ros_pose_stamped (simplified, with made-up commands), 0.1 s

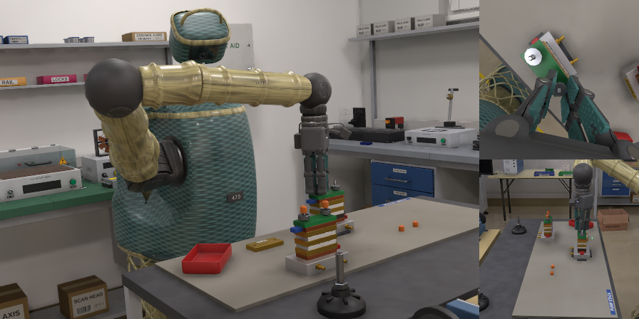R 542 -6 134, 0 0 -100, 55 -84 0, 18. Camera 1483 -972 410, -78 61 -15, 62 78 -6
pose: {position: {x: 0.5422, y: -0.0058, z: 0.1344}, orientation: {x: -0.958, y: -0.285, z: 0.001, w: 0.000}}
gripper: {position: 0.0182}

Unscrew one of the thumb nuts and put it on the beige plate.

pose: {position: {x: 0.5408, y: -0.0046, z: 0.1330}, orientation: {x: -0.958, y: -0.285, z: 0.001, w: 0.001}}
gripper: {position: 0.0374}
